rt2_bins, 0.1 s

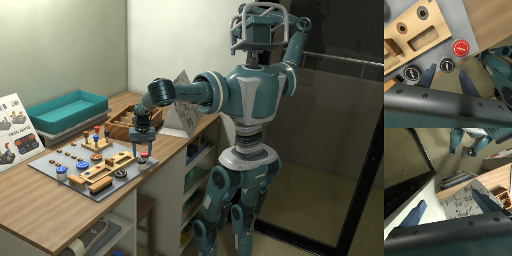R 329 -172 472, 0 1 -100, -34 94 1, 110. L 175 459 89, 0 -1 -100, -29 -96 1, 56. Base. Camera -1042 1043 869, 74 -51 -43, -54 -84 7

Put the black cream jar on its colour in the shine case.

0 128 128 128 128 128 128 0 128 129 124 128 128 128 126 128 128 128
